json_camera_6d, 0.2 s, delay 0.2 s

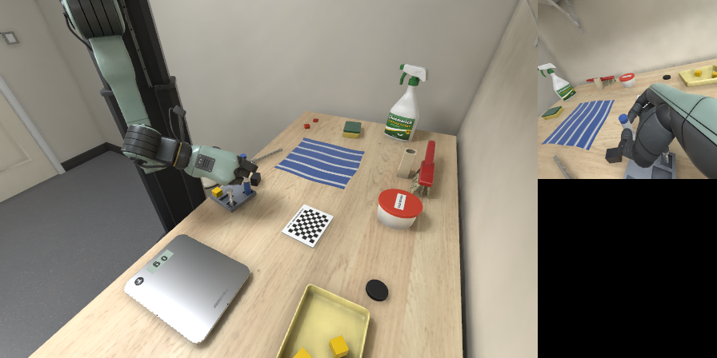R -62 -36 682, 48 8 87, 81 33 -48, 4, tips 21 38 129, 24 69 131, 8 54 76, -14 52 67. Camera 491, -5 -79 -61
{"arm": {"position": [-0.062, -0.036, 0.682], "rotation": [0.332, -0.939, -0.092, 0.811, 0.334, -0.480], "gripper": 0.004, "thumb": [0.021, 0.038, 0.129], "index": [0.024, 0.069, 0.131], "middle": [0.008, 0.054, 0.076], "ring": [-0.014, 0.052, 0.067]}}

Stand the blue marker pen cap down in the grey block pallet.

{"arm": {"position": [-0.062, -0.035, 0.682], "rotation": [0.334, -0.938, -0.092, 0.811, 0.335, -0.479], "gripper": 0.006, "thumb": [0.021, 0.037, 0.129], "index": [0.024, 0.070, 0.131], "middle": [0.008, 0.054, 0.076], "ring": [-0.014, 0.052, 0.067]}}
